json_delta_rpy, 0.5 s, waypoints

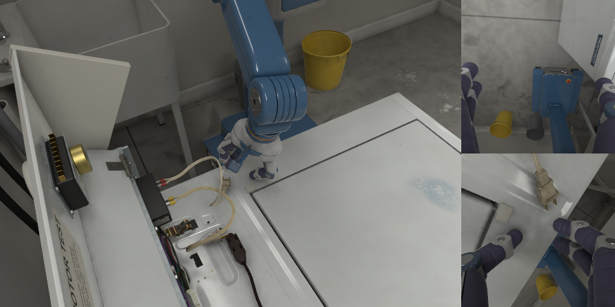R 595 -419 26, -35 -13 -93, -77 -52 36, 34, tips 0 -26 146, 12 25 147, -12 25 147. L 667 225 199, 0 0 -100, 0 -100 0, 126, tips 0 75 145, 12 -74 147, -12 -74 147. Camera 1080 -624 628, -64 24 -73, 43 90 -9

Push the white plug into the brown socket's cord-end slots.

{"right": {"position": {"x": 5.8, "y": -9.2, "z": 9.1}, "rotation": {"roll": -8.5, "pitch": -6.7, "yaw": 0.4}, "grip": 0.26, "thumb": {"thumb_x": 0.0, "thumb_y": 0.1, "thumb_z": 0.0}, "index": {"index_x": 0.0, "index_y": -0.1, "index_z": 0.1}, "middle": {"middle_x": 0.0, "middle_y": -0.1, "middle_z": 0.0}}, "left": {"position": {"x": -0.2, "y": 0.0, "z": -0.2}, "rotation": {"roll": 0.0, "pitch": 0.1, "yaw": 0.0}}}
